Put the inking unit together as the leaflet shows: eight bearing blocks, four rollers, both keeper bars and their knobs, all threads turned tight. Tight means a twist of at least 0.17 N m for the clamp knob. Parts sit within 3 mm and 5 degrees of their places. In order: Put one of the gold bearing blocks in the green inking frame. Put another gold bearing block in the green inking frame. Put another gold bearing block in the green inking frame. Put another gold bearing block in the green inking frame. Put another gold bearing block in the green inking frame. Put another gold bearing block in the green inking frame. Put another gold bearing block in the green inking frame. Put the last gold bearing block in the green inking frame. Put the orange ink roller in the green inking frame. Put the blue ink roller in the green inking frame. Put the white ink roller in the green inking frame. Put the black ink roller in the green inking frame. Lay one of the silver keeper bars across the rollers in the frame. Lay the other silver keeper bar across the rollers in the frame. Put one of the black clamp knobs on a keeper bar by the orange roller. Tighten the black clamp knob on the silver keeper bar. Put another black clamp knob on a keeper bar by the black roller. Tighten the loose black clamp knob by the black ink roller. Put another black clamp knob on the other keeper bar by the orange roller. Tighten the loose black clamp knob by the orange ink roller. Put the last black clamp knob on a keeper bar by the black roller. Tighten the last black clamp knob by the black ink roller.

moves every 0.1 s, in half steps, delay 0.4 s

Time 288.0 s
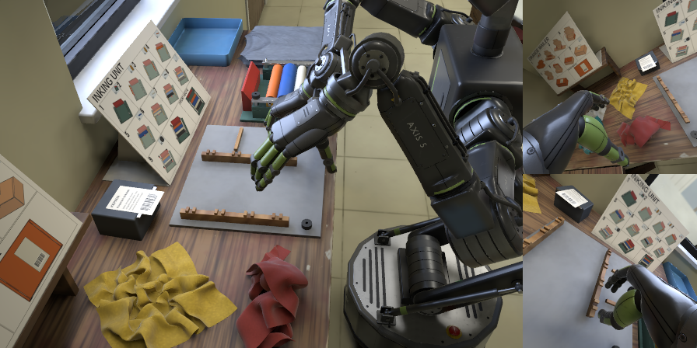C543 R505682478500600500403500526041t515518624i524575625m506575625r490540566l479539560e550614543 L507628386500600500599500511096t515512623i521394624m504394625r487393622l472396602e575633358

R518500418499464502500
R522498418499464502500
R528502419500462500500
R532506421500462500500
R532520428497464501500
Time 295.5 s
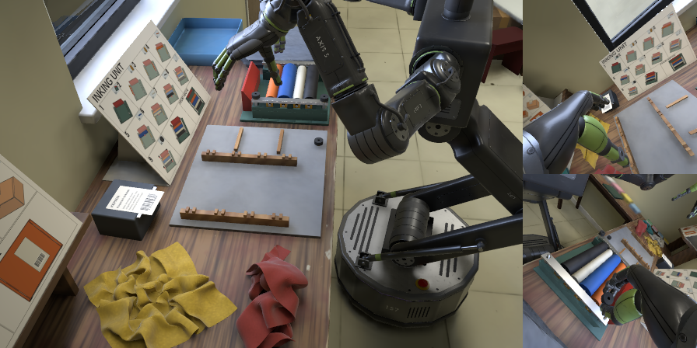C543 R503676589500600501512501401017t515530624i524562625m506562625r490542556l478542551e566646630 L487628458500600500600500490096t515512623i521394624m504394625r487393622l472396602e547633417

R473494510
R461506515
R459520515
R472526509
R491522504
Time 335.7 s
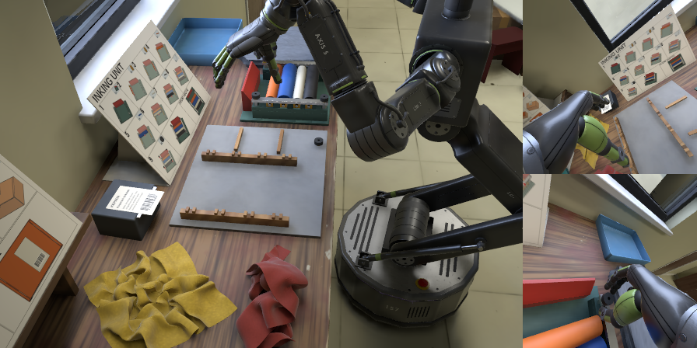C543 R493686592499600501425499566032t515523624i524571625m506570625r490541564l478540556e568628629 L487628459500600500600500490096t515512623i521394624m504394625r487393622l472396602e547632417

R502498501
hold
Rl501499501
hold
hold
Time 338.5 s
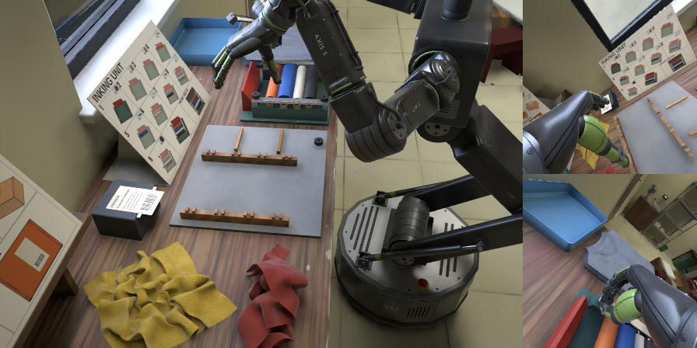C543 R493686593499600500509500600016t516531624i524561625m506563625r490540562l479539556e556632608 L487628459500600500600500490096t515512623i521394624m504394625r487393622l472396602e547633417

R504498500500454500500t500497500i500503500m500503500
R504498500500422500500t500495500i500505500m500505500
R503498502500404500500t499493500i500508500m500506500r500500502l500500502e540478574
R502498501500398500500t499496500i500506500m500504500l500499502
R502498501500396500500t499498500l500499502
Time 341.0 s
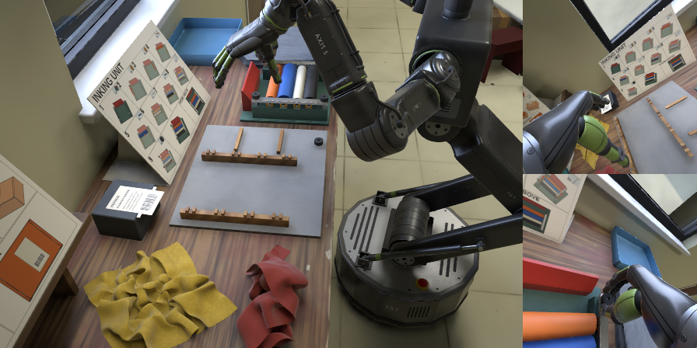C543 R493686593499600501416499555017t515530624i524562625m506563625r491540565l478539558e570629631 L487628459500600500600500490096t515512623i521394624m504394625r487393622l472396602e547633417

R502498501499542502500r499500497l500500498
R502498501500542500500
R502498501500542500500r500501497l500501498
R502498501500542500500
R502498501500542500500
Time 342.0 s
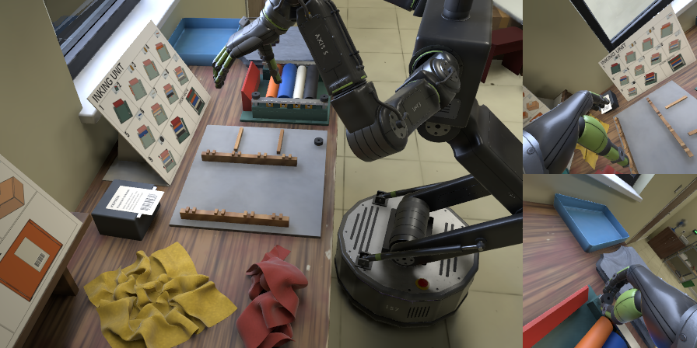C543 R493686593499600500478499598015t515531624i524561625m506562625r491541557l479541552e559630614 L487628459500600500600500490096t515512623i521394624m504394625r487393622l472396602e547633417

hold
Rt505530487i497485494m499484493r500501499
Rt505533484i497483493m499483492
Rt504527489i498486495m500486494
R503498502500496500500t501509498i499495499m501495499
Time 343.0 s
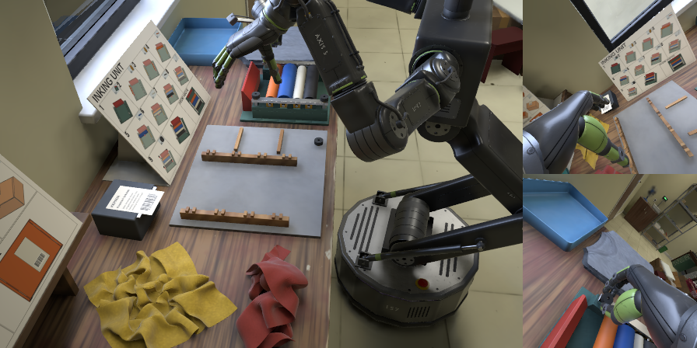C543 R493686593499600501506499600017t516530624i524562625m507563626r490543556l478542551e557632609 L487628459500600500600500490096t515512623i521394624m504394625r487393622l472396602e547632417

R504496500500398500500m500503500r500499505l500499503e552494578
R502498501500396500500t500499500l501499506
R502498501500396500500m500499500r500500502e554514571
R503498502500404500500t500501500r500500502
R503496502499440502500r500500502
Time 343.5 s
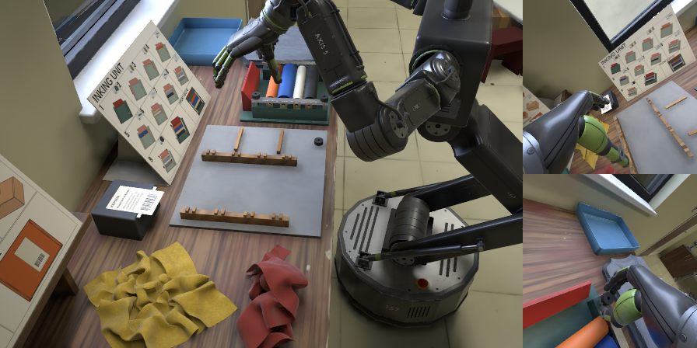C543 R493686593500600500436499576032t515523624i524570625m506571625r490541560l478540554e567628628 L487628459500600500600500490096t515512623i521394624m504394625r487393622l472396602e547632417

Rr500500502
Rr500500502
Rr500500502
Rr500500502
hold
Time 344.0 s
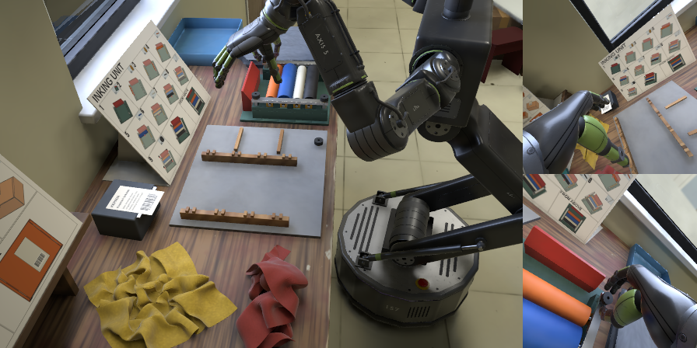C543 R494686593499600501401499512031t515524624i524570625m506570625r490541563l479539559e577632640 L487628459500600500600500490096t515512623i521394624m504394625r487393622l472396602e547633417

Rt500504500i500495500m500495500
R502498501500502500500
Rt500504500i500495500m500495500
R503498499500502500500t500504500i500495500m500495500
R502498501500504500500i500495500m500495500
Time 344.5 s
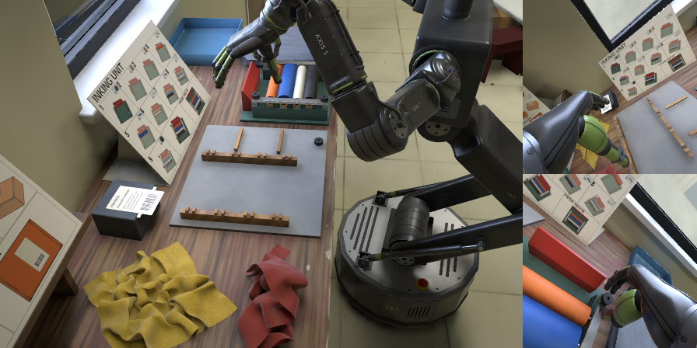C543 R493686593499600501401499512030t515524624i524570625m506569625r490540566l479539559e577632640 L487628459500600500600500490096t515512623i521394624m504394625r487393622l472396602e547633417

R502498501500504500500t500504500i500495500m500499500
R502498501500504500500t501506498i499497499m500496498
R504498500500504500500t503522493i498490497m499489495r500500498l500500498
R503498502500514500500t505535484i497483493m499482491r500500497
R502498501499530502500t505538481i497481492m499480490l501500497e487486483
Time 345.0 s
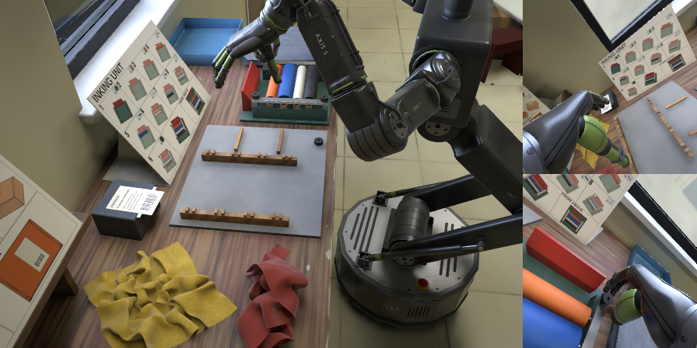C543 R493686593499600501401499515020t515528624i524563626m506564626r490540566l479539559e576632640 L487628459500600500600500490096t515512623i521394624m504394625r487393622l472396602e547633417

R502496501499540502500t505538481i497480491m499478489r500500497
R501496503500544500500t503531487i497485494m499482492r500500497l501501498
R501496503500544500500t504528488i497487495m499482492l500500498
R502496504500544500500t505533485i496486494m499481491r500500497l500500498
R502496504500544500500t507537482i497484493m498479489l500500498
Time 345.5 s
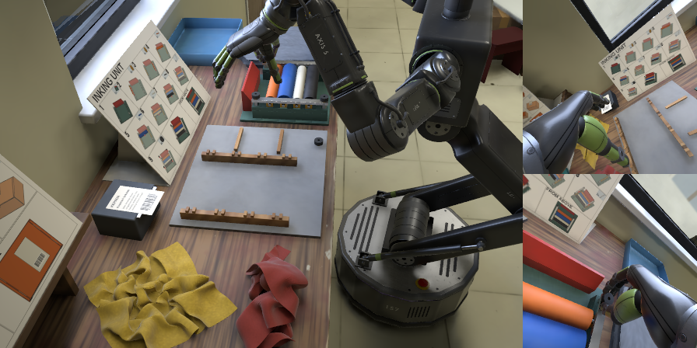C543 R493686592499600500405499530015t515532623i524560625m507563625r490540563l479539557e575630638 L487628459500600500600500490096t515512623i521394624m504394625r487393622l472396602e547632417

R502496504500546500500t507538481i497482493m498478489r500501497l500501498e475492463
R504496505500546500500r500501497l500501498
R502496504500544500500l500501498
R502498501500544500500
R502498501500544500500t510538481i495482492r499501499l500501499
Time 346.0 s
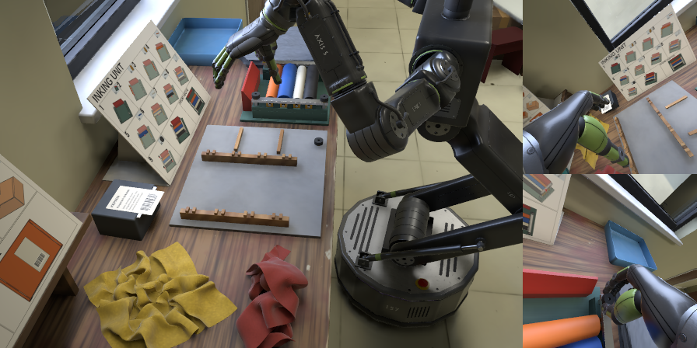C543 R493686592499600500424499565014t513532624i524560625m503562625r490540559l479540554e569629630 L487628459500600500600500490096t515512623i521394624m504394625r487393622l472396602e547632417

R503498502500544500500
R503498502500544500500t514538481i495484493e479500460
R503498502500544500500t515538481m496478489r500502499
R503496502500544500500
R503498502498544499500t517539480
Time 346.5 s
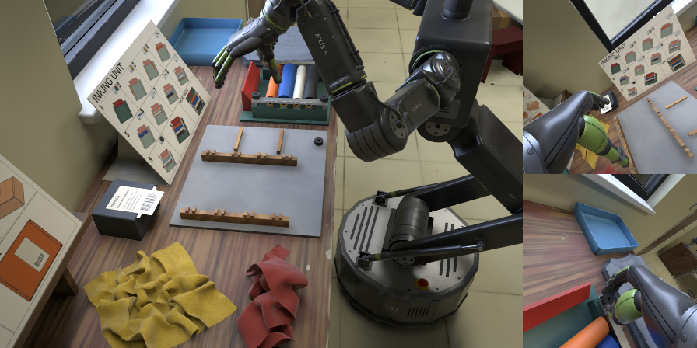C543 R493686593499600500461499592013t508532623i525558625m509563625r490542556l478542551e562629619 L487628459500600500600500490096t515512623i521394624m504394625r487393622l472396602e547633417

R504498500498546499500
R504498500500536500500t518539480m494477488
hold
Rt520539479
hold
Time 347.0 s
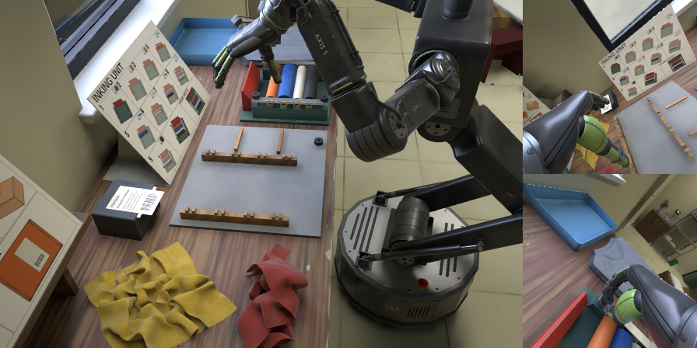C543 R493686593499600500501500600014t508532623i524559625m511563625r490543556l478542551e557632610 L487628459500600500600500490096t515512623i521394624m504394625r487393622l472396602e547632417

hold
R504498500500498500500t511522493i498491497m497487495
R504498500500488500500t499500500i500499500m500499500
R504498500500456500500t499498500i500502500m500502500
R504498500498424499500t499496500i499504500m501504500e530476559
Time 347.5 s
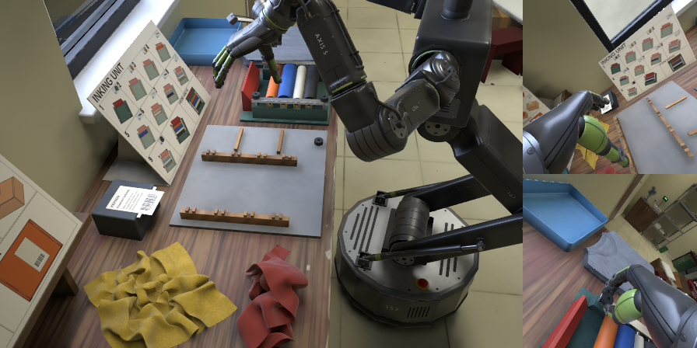C543 R493686593499600501508499600014t509532623i524559625m510563625r490543556l478542551e556632608 L487628459500600500600500490096t515512623i521394624m504394625r487393622l472396602e547632417

R504498500498404499500t502492500i500509500m500508500r500499502l500499501
R503498502500398500500t505492500i500509500m498508499r500496504l500499503
R502498501500396500500t505495501i499507500m497503500r500499505l500499503e552496581
R503496499500404500500t504499501i499502500m497499500r500499503l501499506
R503496499499438502500t502501500r500501505l501499505
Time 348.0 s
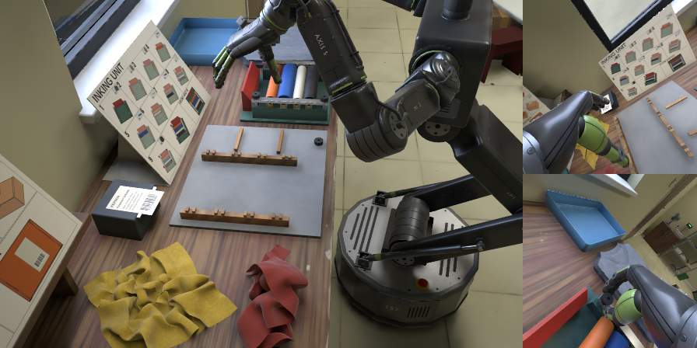C543 R493686593499600500469499595021t508528624i525563625m510567626r490543556l478542551e560630615 L487628459500600500600500490096t515512623i521394624m504394625r487393622l472396602e547633417

Rt502502500
Rl500499502
Rr500500502
Rl500500501
Rr500499501
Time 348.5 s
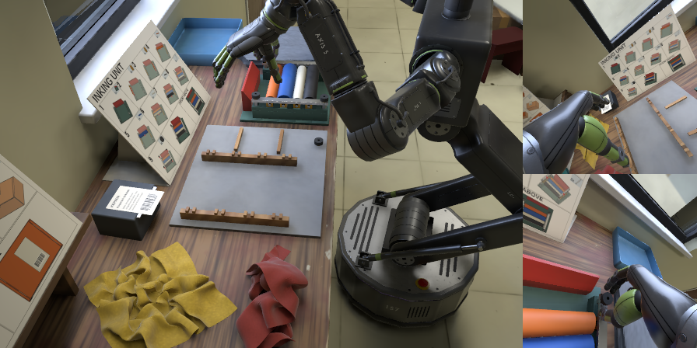C543 R493686593499600501412499548032t514523624i524570625m507570626r490541563l479540558e572629634 L487628459500600500600500490096t515512623i521394624m504394625r487393622l472396602e547633417

Rt500504500i500495500m499494500r500499501
R502498501500502500500
Rt500504500i500495500m500494500
R503498499500502500500t500504500i500495500m500494499
R502498501500504500500t500504500i500495500m500494499
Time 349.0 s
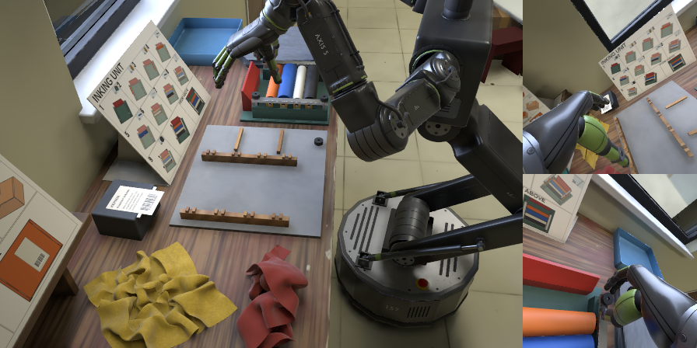C543 R493686593499600500412499548029t515524624i524569625m507569626r490541565l478539559e572629634 L487628459500600500600500490096t515512623i521394624m504394625r487393622l472396602e547632417

Rt500504500i500495500m500499499
R504498500500504500500t501507498i499497499m500496498
R504498500500504500500t502523492i498491496m499489495r500500498l501500498
R503498502500512500500t504535484i497484493m499481491r500500497
R503498502500528500500t503527489i498486495m499484493l501500497
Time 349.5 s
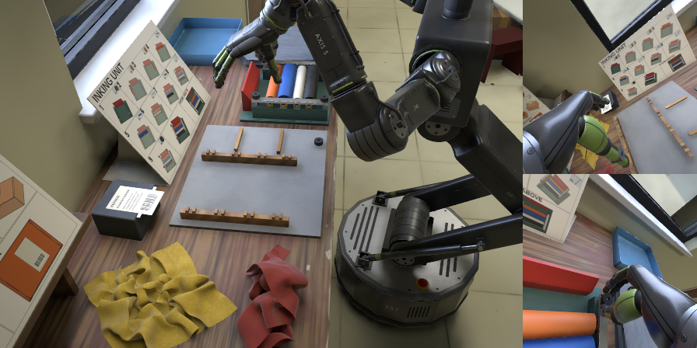C543 R493686593499600500414499551019t515528625i524562626m506563626r490540566l478539560e571629633 L487628459500600500600500490096t515512623i521394624m504394625r487393622l472396602e547632417

R502496501500540500500t503527489m500484493r500500497
R501496503499542502500t504530487i497485494m499482491r500500497l500500498e478492466
R502496504499542502500t506534484i496484493m499479490l500500498
R502496504500542500500t508537481i496483493m499478489r500500497l500500498
R502498504500544500500t510537481l500501498
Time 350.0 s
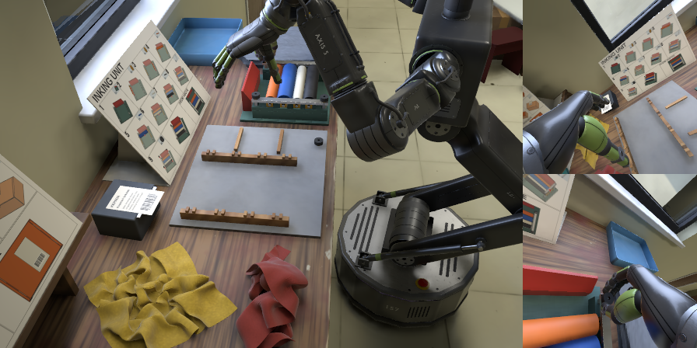C543 R493686592500600500425499566015t514532624i525561625m506564625r490540563l479539557e568629629 L487628459500600500600500490096t515512623i521394624m504394625r487393622l472396602e547632417

R503496502500544500500r500501497l500501498
R503496499500542500500t512538481m494478489l500501498
R502498501500542500500
R503498502500542500500t516537481m494476488r499501498l500501498
R505496503500542500500t519537481e483504462
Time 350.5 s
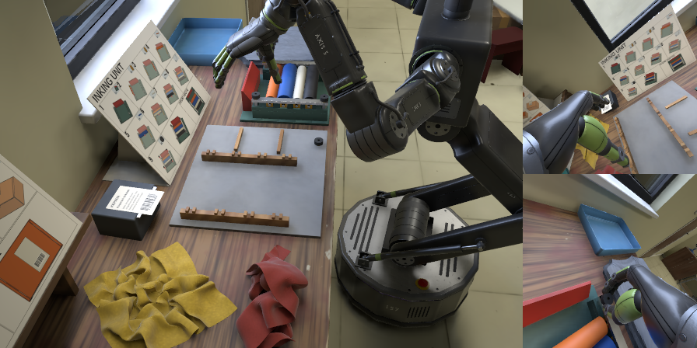C543 R493686593499600500452499588014t510532623i526559624m512563625r490540559l479540554e564629623 L487628459500600500600500490096t515512623i521394624m504394625r487393622l472396602e547632417

R507496504500542500500
R506496501500544500500t522537481m497475487r500502499
R505496503498534499500
R505496503498518499500t523537480i494485493
Rt524537480m501478488
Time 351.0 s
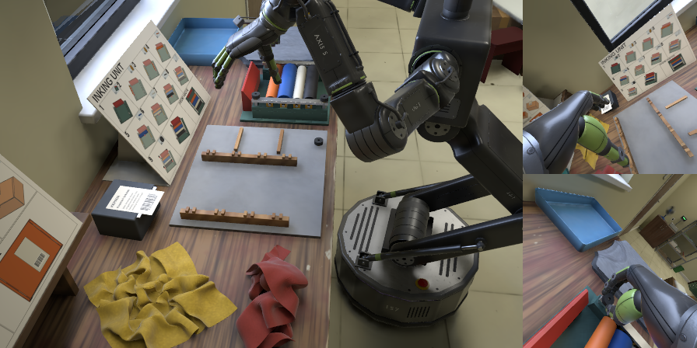C543 R493686593498600500489499599012t505533622i525557624m508564626r490542556l478541551e559630613 L487628459500600500600500490096t515512623i521394624m504394625r487393622l472396602e547633417

hold
hold
Rt511521493i499488496m496489495
Rt495501499i501496499m495500500
Rt495499499i501499499m496504501
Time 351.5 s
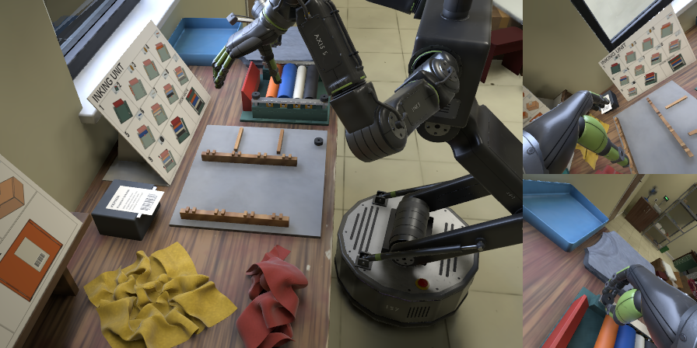C543 R493686593499600501508499600013t507533623i524560625m507562625r490543556l478542551e556632608 L487628459500600500600500490096t515512623i521394624m504394625r487393622l472396602e547633417

Rt497497499i500501499m498506500
Rt502490500i500509500m499512500r500499502l500499501
Rt507486501i500515500m499514500r500496503l501497503
Rt508489501i499512500m500508500r500499505l501498505
Rt506495501i499505500m501502500r500499504
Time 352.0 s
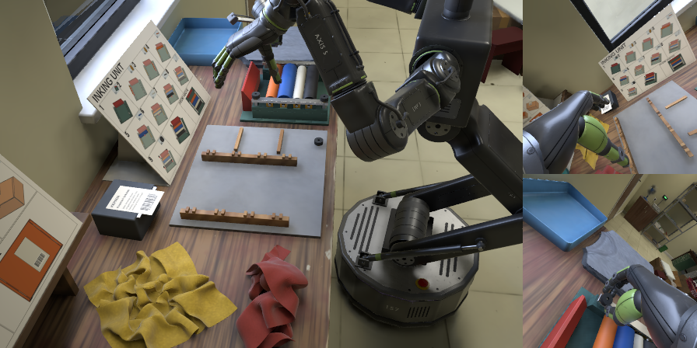C543 R493686593499600500508500600018t505530623i525562625m506564625r490543556l478542551e556632608 L487628459500600500600500490096t515512623i521394624m504394625r487393622l472396602e547633417

Rt503500501r500501505
Rr500499505l500500502
R502498501500498500500t501501500
R502498501500494500500r500500502l500500502
R503494502500490500500r500500501
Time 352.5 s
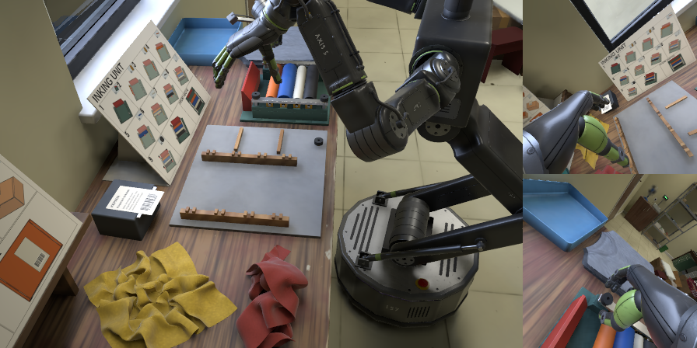C543 R493686593499600500508500600042t514518624i524575625m506575625r490541561l479539556e556632608 L487628459500600500600500490096t515512623i521394624m504394625r487393622l472396602e547633417

R503486502500486500500r500500501l500500502
R500476493500480500500
R494464478500474500500
R487462455500468500500e500474477
R478474430500464500500
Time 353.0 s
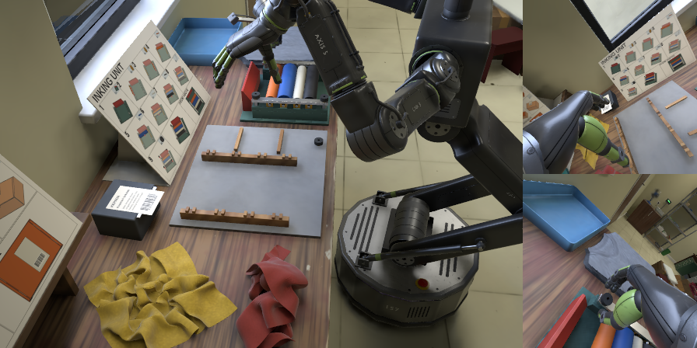C543 R493685593499600500501500600041t514519624i524575625m506575625r490540566l478539558e557631610 L487628459500600500600500490096t515512623i521394624m504394625r487393622l472396602e547633417

R478486411499462502500e482506451
R484494403499462502500e485514454
R493498404499462502500
R502498404500462500500
R514498404500460500500
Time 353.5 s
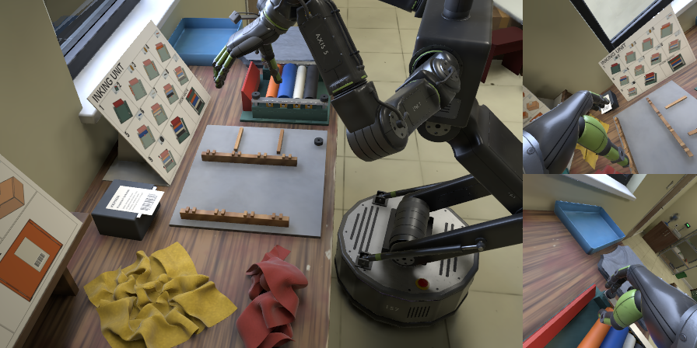C543 R489678581499600500475500597041t514519624i524575625m506575625r490540566l478539559e557627605 L487628459500600500600500490096t515512623i521394624m504394625r487393622l472396602e547633417

R523498405499460502500
R530496409499462502500
R538496411500462500500e501490470
R546498413500462500500e502488473
R553498417500462500500e501492478
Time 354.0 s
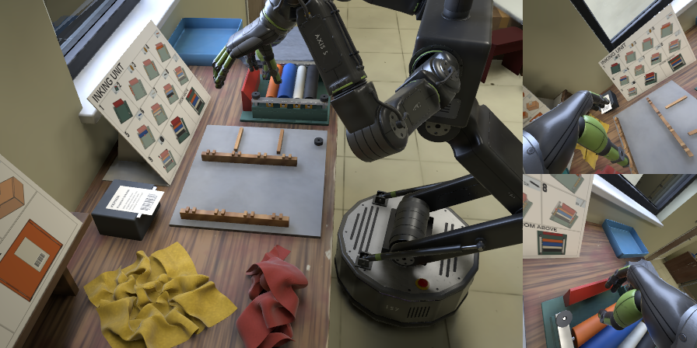C543 R489678552499600500439499579041t515519624i524575625m506575625r490540566l478539559e554629592 L487628459500600500600500490096t515512623i521394624m504394625r487393622l472396602e547632417

R558498420498462499500e500494479
R562498425498462499500e500494479
R565498427500462500500e501494478
R569500429500462500500e501496478
R571506433498462499500e500500479
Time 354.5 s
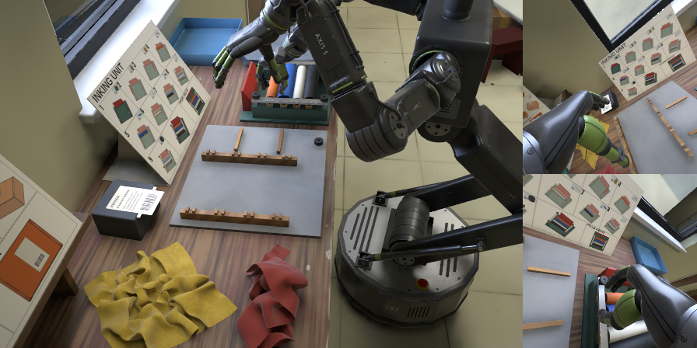C543 R501678528499600500415499553041t515519624i524575625m506575625r490540566l478539559e554626586 L487628459500600500600500490096t515512623i521394624m504394625r487393622l472396602e547632417

R574518436498462499500
R567534444500462500500
R558552455500460500500
R543560469500460500500
R525558485498462499500e487562515
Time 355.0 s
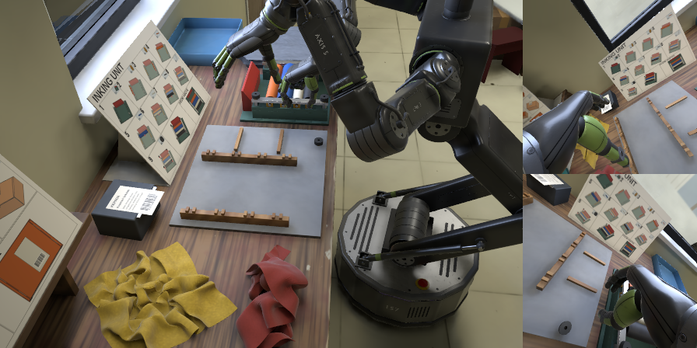C543 R517679511499600500403499523041t515519624i524575625m506575625r490540566l478539559e554625582 L487628459500600500600500490096t515512623i521394624m504394625r487393622l472396602e547632417

R512544495498462499500e486580524
R504528500500462500500e492558530
R502512501500470500500
hold
hold
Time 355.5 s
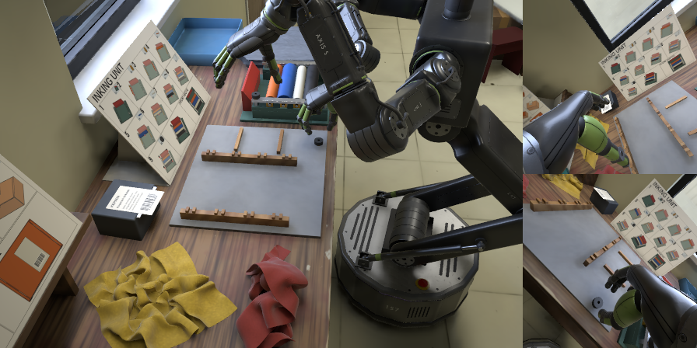C543 R529694501500600500401500487041t515519624i524575625m506575625r490540566l478539559e552634581 L487628459500600500600500490096t515512623i521394624m504394625r487393622l472396602e547632417

hold
hold
hold
hold
hold
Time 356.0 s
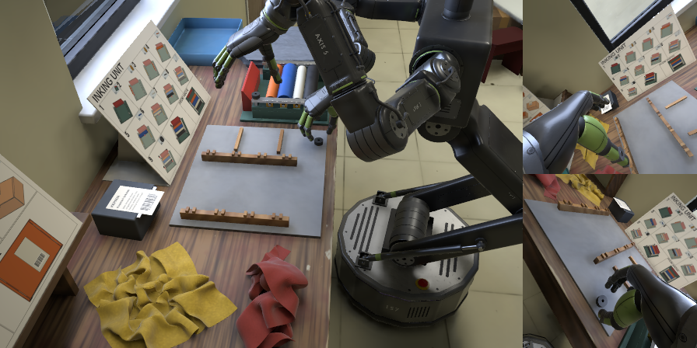C543 R529696501500600500404500470041t515519624i524575625m506575625r490540566l478539559e551642586 L487628459500600500600500490096t515512623i521394624m504394625r487393622l472396602e547632417

hold
R501510503t500504500i500496500m500495500e498524499
R501522503e498546496
R502524501i500496500m500495500e498544496
R502520501t500503500i500496500m500495500e500534496
R502514501t500503500i500496500m500495500e500528496
R502508501t500503500i500496500m500495500e501524498
Rt500503500i500496500m500495500e501516498
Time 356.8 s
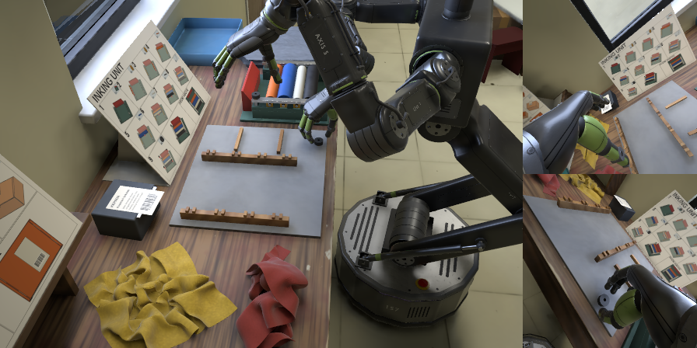C543 R529700501500600500404500471033t515522624i524571625m506570625r490540566l478539559e551648586 L487628459500600500600500490096t515512623i521394624m504394625r487393622l472396602e547633417

Rt500503500i500496500m500495500
Rt500504500i500496500m500495500
Rt500504500i500496500m500495499
R502494501500498500500t500499500i500496500m500500499
R502474501500488500500i500496500
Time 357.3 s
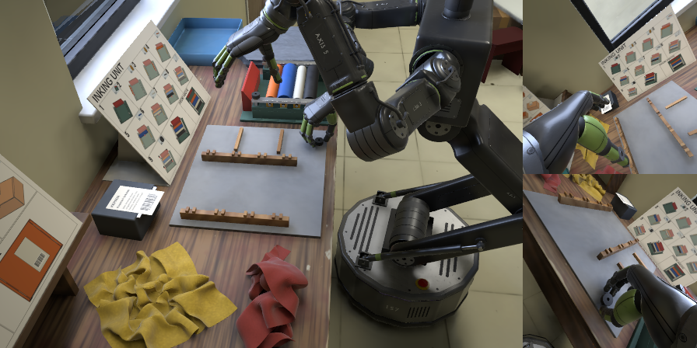C543 R529703501500600500404500471022t515526624i524565625m506563626r490540566l478539559e551653586 L487628459500600500600500490096t515512623i521394624m504394625r487393622l472396602e547632417

R502450504500478500500i500496500
R505424515500470500500e502446533 Le500502500
R506406529500464500500t501507499i499499500m500498500r500500499l501500500e508412553
R511408553500462500500t501512498i499498499m500496499r500500497l501501498e517422575
R514426575500462500500
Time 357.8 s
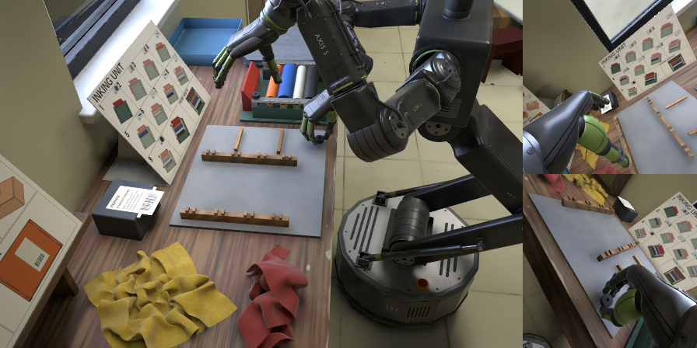C543 R529698501500600501407500463021t515525624i524560625m506562625r490540566l478539559e551651588 L487628459500600500600500490096t515512623i521394624m504394625r487393622l472396602e547632417

R517458595500462500500t501511498i499495498m500496498r500500497l501500497
R519482608500462500500t501511497i499493497m500495497r500500497l500500498
R520496613499462497500t501512496m500494497r500500497l500500498
R521498612499460497500t501513497r500500497l500500498
R519500610501460498500r500500497l500501498
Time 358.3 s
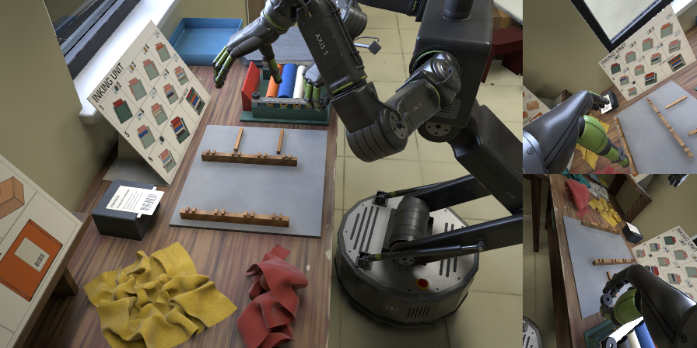C543 R531678517499600501425500434018t515528624i524561626m506561625r490540563l479540557e556638610 L487628459500600500600500490096t515512623i521394624m504394625r487393622l472396602e547632417

R519500610501462498500t501513497l500501498
R519500610501462498500r500501497l500501498
R519502610501462498500
R520502613501462498500l500501498e567522552
R519502610501460498500e563520546
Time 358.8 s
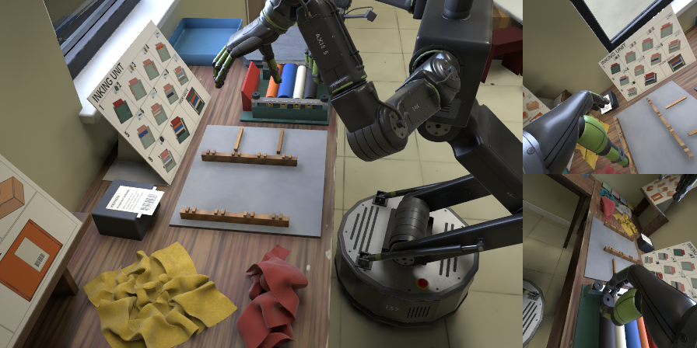C543 R536677547500600500453500412017t515528624i524560625m506561624r490540559l478541554e572646638 L487628459500600500600500490096t515512623i521394624m504394625r487393622l472396602e547633417

R518506605501460498500r499501499e553518533
R517514595501462498500e543516525
R511520569501462498500e520518509
R509526540501464498500r500502499e499520497
R504514516501476498500e495506497
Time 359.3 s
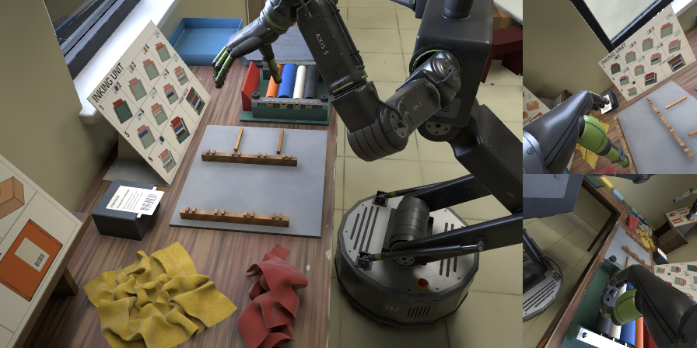C543 R541678576499600500488500401017t515528624i524560625m506561624r490541557l478542551e590653652 L487628459500600500600500490096t515512623i521394624m504394625r487393622l472396602e547633417

Rt501511497i499495499m500496499e493504496
Rt501509498i499496499m500497499
hold
Rm499496499
hold
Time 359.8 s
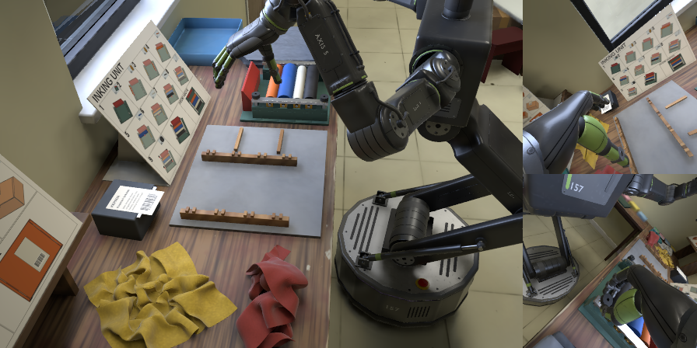C543 R542682586500600499512499401017t515528624i524560625m506561624r490543556l478542551e593656653 L487628459500600500600500490096t515512623i521394624m504394625r487393622l472396602e547633417

R503502499501500503500
R504506498
R504508500
R503504502499500502500
R502502501
